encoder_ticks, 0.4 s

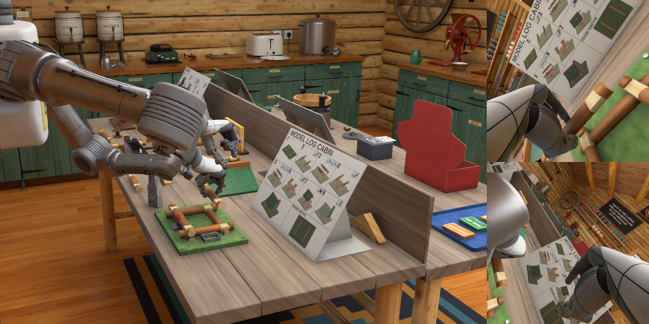R joints 60 67 -90 133 -3 -56 78, 582 -151 272, 41 -2 -91, 77 54 34, 20, tips 14 26 135, 16 76 135, 6 47 79, -11 44 71. L joints 27 5 -51 90 -21 -94 46, 598 51 93, 5 39 -92, -100 0 -5, 10, tips 16 -33 134, 17 -69 135, 7 -49 68, -11 -46 60. Torso joints 851. Base. Camera 93 -1449 729, 36 88 -32, 93 -38 0
2731,2807,1028,3556,2017,1409,2939,20,14,26,135,16,76,135,6,47,79,-11,44,71,2351,2109,1472,3075,1807,976,2573,10,16,-33,134,17,-69,135,7,-49,68,-11,-46,60,851,0,0,2048

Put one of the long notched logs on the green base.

2732,2805,1028,3557,2017,1406,2939,19,14,26,134,16,76,135,7,47,79,-11,44,71,2373,2044,1436,2964,1788,1000,2627,0,17,-48,129,19,-54,130,7,-48,68,-11,-45,60,851,0,0,2048
